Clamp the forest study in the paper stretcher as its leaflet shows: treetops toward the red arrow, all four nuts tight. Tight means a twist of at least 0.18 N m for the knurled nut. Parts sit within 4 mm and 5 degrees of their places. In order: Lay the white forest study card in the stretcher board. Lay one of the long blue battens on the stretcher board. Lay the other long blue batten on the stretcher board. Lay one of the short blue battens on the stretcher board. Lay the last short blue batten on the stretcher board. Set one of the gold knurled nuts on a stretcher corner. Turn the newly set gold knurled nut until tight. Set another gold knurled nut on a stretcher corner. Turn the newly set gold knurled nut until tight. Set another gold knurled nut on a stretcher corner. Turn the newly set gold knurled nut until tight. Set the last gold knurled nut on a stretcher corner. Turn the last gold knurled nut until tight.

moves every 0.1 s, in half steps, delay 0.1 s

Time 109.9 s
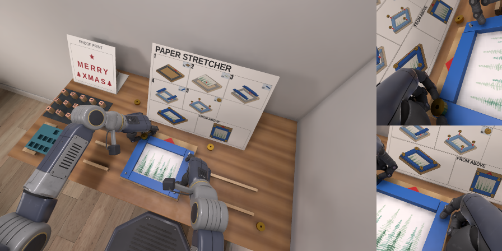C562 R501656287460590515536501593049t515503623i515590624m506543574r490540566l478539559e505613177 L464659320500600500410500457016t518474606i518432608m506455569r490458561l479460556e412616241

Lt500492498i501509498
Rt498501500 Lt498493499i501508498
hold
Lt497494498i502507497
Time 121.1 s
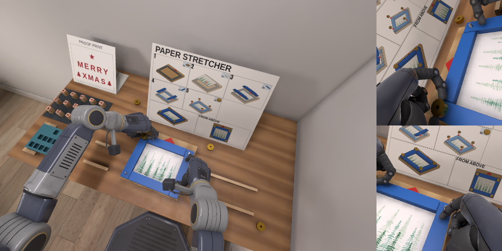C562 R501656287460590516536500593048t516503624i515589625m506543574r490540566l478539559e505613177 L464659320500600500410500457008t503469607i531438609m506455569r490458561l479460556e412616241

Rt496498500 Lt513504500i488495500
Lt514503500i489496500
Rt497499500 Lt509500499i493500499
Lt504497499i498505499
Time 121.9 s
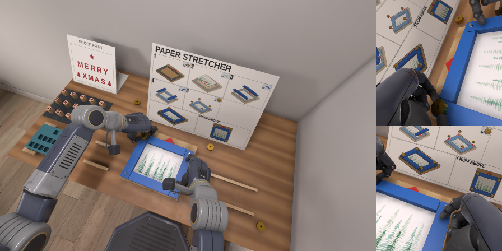C562 R501656287460590515536501593048t516503624i515590624m506543574r490540566l478539559e505613177 L464659320500600500410500457012t518472606i517435608m506455569r490458561l479460556e412616241

Rt497499500i499501500 Lt497493498i503507497
Lt496493497i504507497
Lt495492498i504508497
Lt496491498i504508497
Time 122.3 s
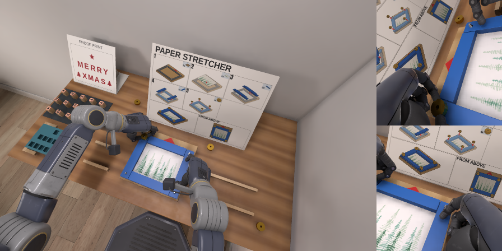C562 R501656287460590515536501593048t516503624i515590624m506543574r490540566l478539559e505613177 L464659320500600500410500457011t514471607i520436608m506455569r490458561l479460556e412616241

Lt496491498i503509497
Lt498491498i502509497
Rt497500500 Lt497498500i503503500
Lt497501500i503500500
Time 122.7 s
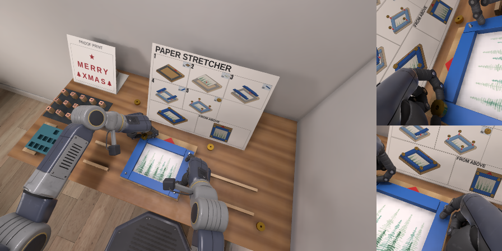C562 R501656287460590515536501593048t516503624i515590624m506543574r490540566l478539559e505613177 L464659320500600500410500457006t507468607i528439608m506455569r490458561l479460556e412616241

Ri499500500 Lt496503500i503497500
Lt498503499i501497499
Lt504504500i496495500
Lt511504500i490495500
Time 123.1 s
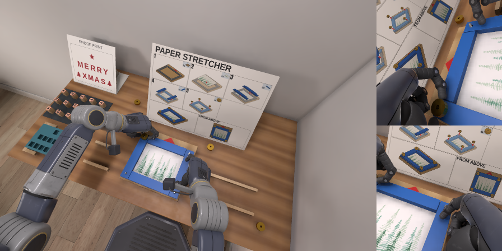C562 R501656287460590515536501593048t516503624i515590624m506543574r490540566l478539559e505613177 L464659320500600500410500457009t503470606i531437608m506455569r490458561l479460556e412616241

Lt514504500i487496500
Lt511501500
Lt506498499i496503499
Lt502494499i500507499
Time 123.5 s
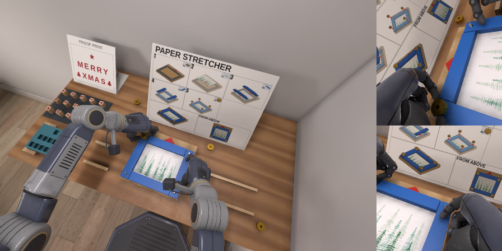C562 R501656287460590515536501593048t516503624i515590624m506543574r490540566l478539559e505613177 L464659320500600500410500457016t517474606i518432608m506455569r490458561l479460556e412616241

Lt500492498i501509498
Lt498493498i501508498
Rt497501500
Lt497494498i502507497
Lt496493498i503507497
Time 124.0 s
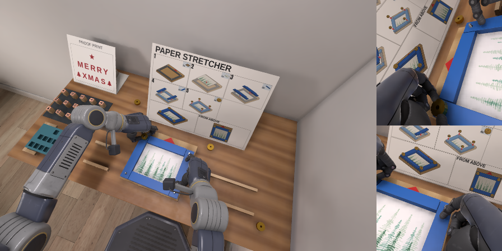C562 R501656287460590515536501593048t516504624i515590624m506543574r490540566l478539559e505613177 L464659320500600500410500457011t517471606i518436608m506455569r490458561l479460556e412616241

Ri498499501 Lt495493498i505508497
Lt495492498i505508498
Lt496491498i504509498
Rt499501500i499499500 Lt497491498i502509497
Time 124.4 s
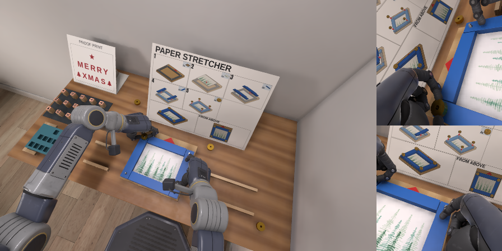C562 R501656287460590515536500593048t516504624i515589625m506543574r490540566l478539559e505613177 L464659320500600500410500457009t511470607i525437609m506455569r490458561l479460556e412616241

Rt497501500 Lt498491498
Rt498501500 Lt496499500i502502500
Lt496502500i503498500
Rt498502500 Lt497504500i503497500
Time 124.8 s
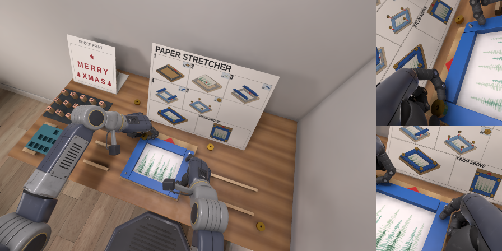C562 R501656287460590515536500593048t516503624i515589624m506543574r490540566l478539559e505613177 L464659320500600500410500457006t505467607i529439609m506455569r490458561l479460556e412616241

Lt502504499i499496499
Lt508504500i492495500
Rt498503500 Lt513504500i487495500
Ri499499499 Lt513503500i489497500
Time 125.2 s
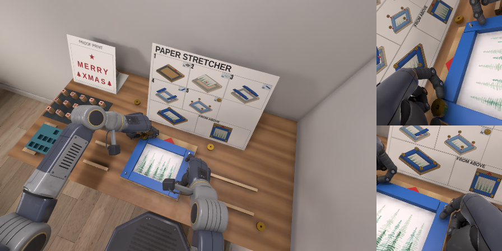C562 R501656287460590515536500593048t516503624i515589624m506543574r490540566l478539559e505613177 L464659320500600500410500457013t508472606i526433608m506455569r490458561l479460556e412616241

Lt508500499i494501499
Rt498504500 Lt503496499i498506499
Lt501492499i501509498
Rt498504500 Lt499493499i501508498
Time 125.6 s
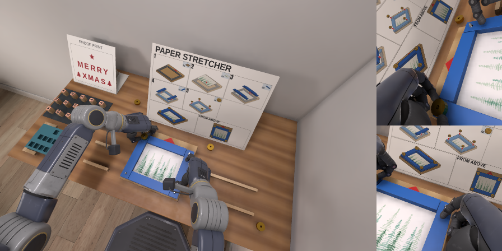C562 R501656287460590514536501593048t516504624i515590623m506543574r490540566l478539559e505613177 L464659320500600500410500457013t518472606i517435608m506455569r490458561l479460556e412616241

Rt498505500 Lt498494499
Rt499505500i499497501 Lt497494498i502507498
Lt496493498i503507498
Rt499505500 Lt496493498i505508498
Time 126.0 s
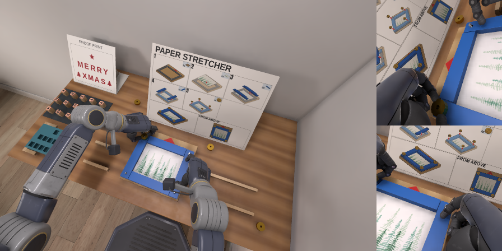C562 R501656287460590515536501593048t516504623i515590624m506543574r490540566l478539559e505613177 L464659320500600500410500457011t516471607i518435608m506455569r490458561l479460556e412616241

Rt499505500i499497501 Lt496492498i505508497
Lt496491498i504509497
Rt499506500i499496501 Lt497491498i502509497
Lt498491498
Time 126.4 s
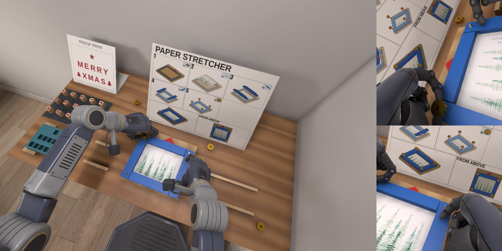C562 R501656287460590515536500593046t517506623i515590624m506543574r490540566l478539559e505613177 L464659320500600500410500457008t509469607i526438609m506455569r490458561l479460556e412616241

Lt497498500i502502500
Ri499497500 Lt497501500i503499500
Lt496503500i503497500
Rt498504500 Lt500504499i501496499
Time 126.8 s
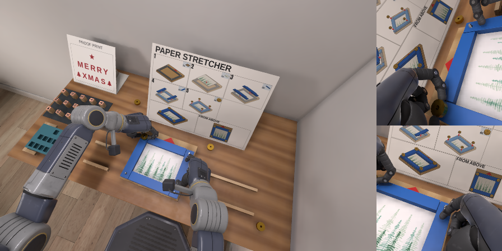C562 R501656287460590516536500593044t517507623i515589625m506543574r490540566l478539559e505613177 L464659320500600500410500457006t504468607i530438609m506455569r490458561l479460556e412616241

Lt506504500i495495500
L500500500t512504500i489495500
Rt498505500 Lt513503500i487496500
Ri498497499 Lt510501499i492500499
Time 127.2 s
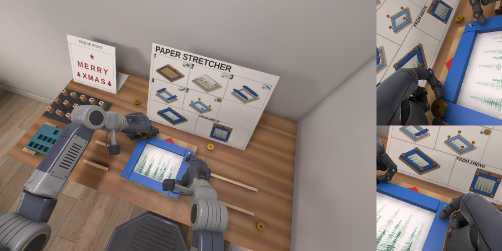C562 R501656287460590515536500593044t517507623i515589624m506543574r490540566l478539559e505613177 L464659320500600500410500457014t512473607i523432609m506455569r490458561l479460556e412616241

Lt505497499i497504499
Lt501494499i500508498
Ri499496500 Lt500492499i501509498
Lt498494499
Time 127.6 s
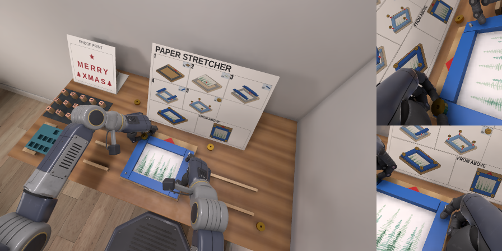C562 R501656287460590515536501593044t517507623i514590623m506543574r490540566l478539559e505613177 L464659320500600500410500457011t518471606i518435608m506455569r490458561l479460556e413616241

Ri499496501
Lt497494498i503507498
Rt497505501 Lt496493498i504507498
Lt495492498i505508497
Lt495492498i504509497
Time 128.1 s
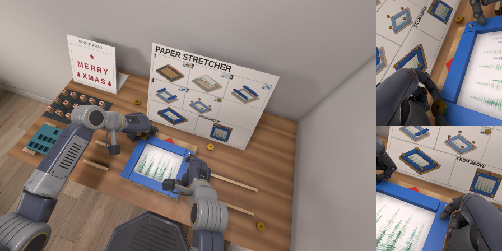C562 R501656287460590515536500593043t517508624i515590624m506543574r490540566l478539559e505613177 L464659320500600500410500457011t514471607i521436609m506455569r490458561l479460556e413616241

Ri500496501 Lt496491498i503509497
Rt497503500 Lt497491498i501509497
Lt499491498
Rt497502499 Lt496500500i502501500
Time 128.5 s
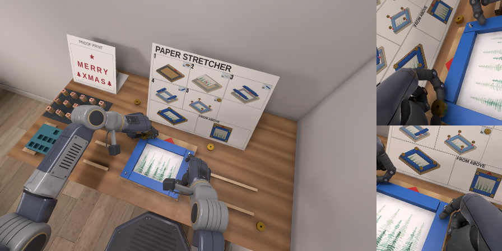C562 R501656287460590515536500593043t517508624i515589625m506543574r490540566l478539559e505613177 L464659320500600500410500457006t507468607i528439608m506455569r490458561l479460556e412616241

Ri499496500 Lt496503500i503498500
Li502497500
Rt497502500 Lt503504500i497495500
Rt498502500 Lt510504500i491494500
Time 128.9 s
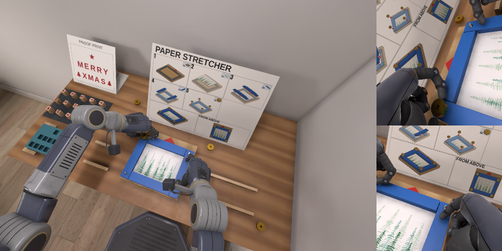C562 R501656287460590516536500593044t517508623i515589624m506543574r490540566l478539559e505613177 L464659320500600500410500457009t503470607i531437609m506455569r490458561l479460556e412616241

Ri500497500 Lt514504500i487495500
Lt512502499i490498499
Lt507499499i495503499
Lt502495499i499507499
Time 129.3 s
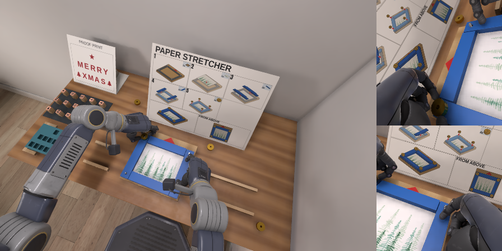C562 R501656287460590515536500593044t517508623i515589624m506543574r490540566l478539559e505613177 L464659320500600500410500457016t518474606i518431608m506455569r490458561l479460556e412616241

Ri499497500 Lt500492498i501509498
Lt498493499i501508498
hold
Lt497494498i502507497
Ri499497500 Lt497493498i504507498
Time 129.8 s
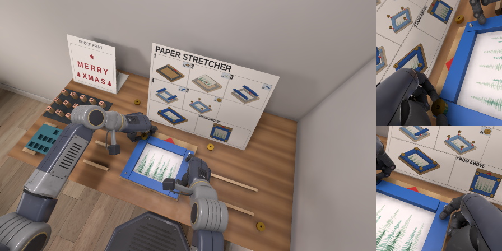C562 R501656287460590515536500593044t517508623i515589624m506543574r490540566l478539559e505613177 L464659320500600500410500457011t517471607i517436608m506455569r490458561l479460556e412616241

Lt496493497i505508497
Ri499498500 Lt496492498i505508497
Lt496491498i503509497
Lt497491498i502509497
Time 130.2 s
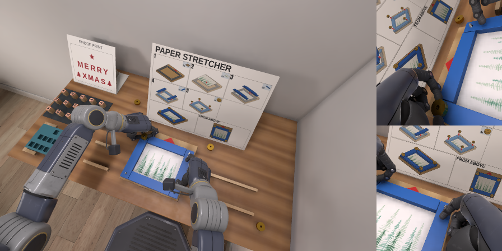C562 R501656287460590515536500593044t517508623i515589624m506543574r490540566l478539559e505613177 L464659320500600500410500457009t511470606i525437608m506455569r490458561l479460556e412616241

Lt498491498
Rt497502501 Lt497499500i503502500
Lt496502500i503498500
Lt497504500i503497500
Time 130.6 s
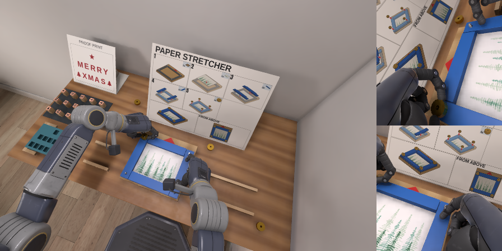C562 R501656287460590515536501593043t517508624i515589624m506543574r490540566l478539559e505613177 L464659320500600500410500457005t505467607i530439609m506455569r490458561l479460556e412616241

Lt500504500i499496500
Rt497501500i499497501 Lt507504500i493495500
Lt513504500i488495500
Rt497500500 Lt514503500i488496500
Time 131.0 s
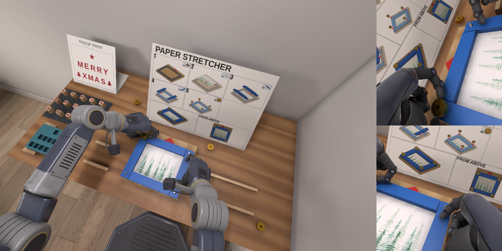C562 R501656287460590515536501593043t517508624i515589624m506543574r490540566l478539559e505613177 L464659320500600500410500457013t508472607i527434609m506455569r490458561l479460556e412616241

Lt509500499i493500499
Rt497500500i499498500 Lt504496499i498505499
Rt497499500 Lt501493498i501509498
Lt498493499i501509498
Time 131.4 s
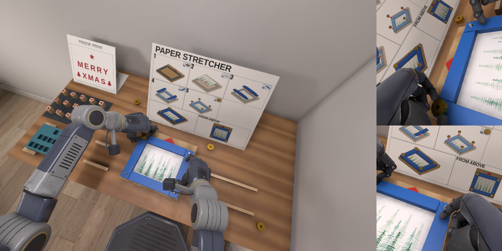C562 R501656287460590515536500593043t517508624i515589624m506543574r490540566l478539559e505613177 L464659320500600500410500457013t519472606i518434608m506455569r490458561l479460556e412616241

hold
Ri499499500 Lt497494499i501507498
Rt497498499 Lt497493498i503507498
Lt496493497i504507497
Lt495492498i505508497
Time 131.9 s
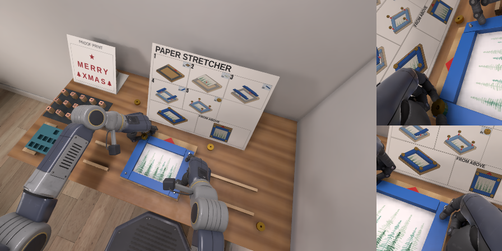C562 R501656287460590515536500593043t517508624i515589624m506543574r490540566l478539559e505613177 L464659320500600500410500457011t516471607i518436609m506455569r490458561l479460556e412616241

Rt496498500 Lt495491498i504509497
Lt496491498i503509497
Lt497491498i501509497
Ri499500500 Lt497498500i503503500
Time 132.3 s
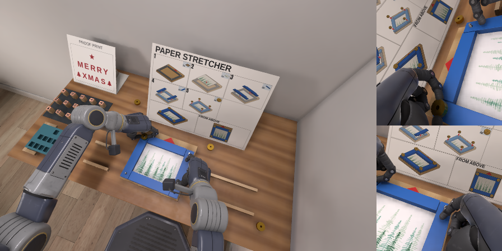C562 R501656287460590516536500593044t517507623i515589624m506543574r490540566l478539559e505613177 L464659320500600500410500457008t509469607i526438609m506455569r490458561l479460556e412616241

Lt496501500i503500500
Lt496503500i503498500
Rt496497500 Lt498503499i501497499
Lt505504499i496495499
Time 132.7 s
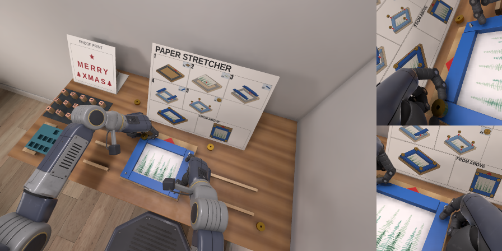C562 R501656287460590515536500593044t516507623i515589624m506543574r490540566l478539559e505613177 L464659320500600500410500457007t504469607i531438609m506455569r490458561l479460556e413616241

Lt511504500i490494500
Lt514504500i487496500
Ri499501500 Lt511501500
Lt506498499i496504499
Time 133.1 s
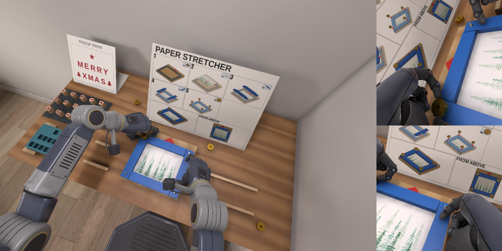C562 R501656288460590515536500593044t516507623i515588624m506543574r490540566l478539559e505613177 L464659320500600500410500457015t513473606i522432608m506455569r490458561l479460556e412616241

Lt502494499i500508499
Ri500501500 Lt500492498i501509498
Lt498493499i501508498
L500500498
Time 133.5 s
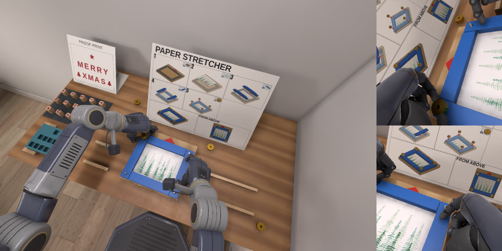C562 R501656287460590515536500593044t516507623i515589624m506543574r490540566l478539559e505613177 L464659320500600500410500457011t518471606i517436608m506455569r490458561l479460556e413616241

Lt497493498i503507497
Ri499501500 Lt496493498
Lt495492497i504508497
Ri499502500 Lt495492498i504508498
Lt496491498i504509498
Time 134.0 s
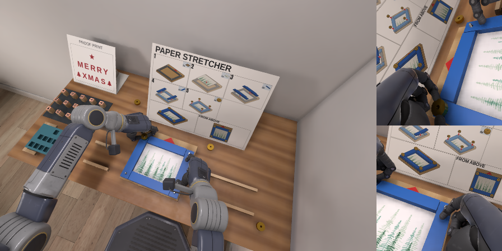C562 R501656287460590515536500593044t516507623i515589624m506543574r490540566l478539559e505613177 L464659320500600500410500457010t513470607i521436608m506455569r490458561l479460556e412616241

Lt498491498i503509497
Rt496496500 Lt499491498
Lt497499500i503501500
Lt496503500i503498500
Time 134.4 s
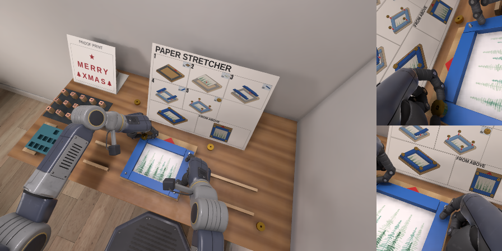C562 R501656287460590515536501593044t517508623i515589624m506543574r490540566l478539559e505613177 L464659320500600500410500457005t507467606i528439608m506455569r490458561l479460556e412616241

Lt497504500i503497500
Lt502504500i499496500
Rt496495500 Lt508504500i492495500
Lt513504500i487495500
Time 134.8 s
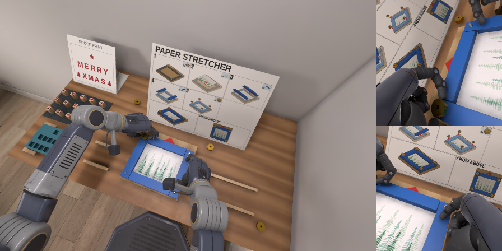C562 R501656287460590515536501593044t516507623i515589624m506543574r490540566l478539559e505613177 L464659320500600500410500457010t504470607i531436608m506455569r490458561l479460556e412616241

Lt513503500i489497500
Lt508500499i494501499
Rt496495500 Lt503495499i498506499
Lt501492498i501509498
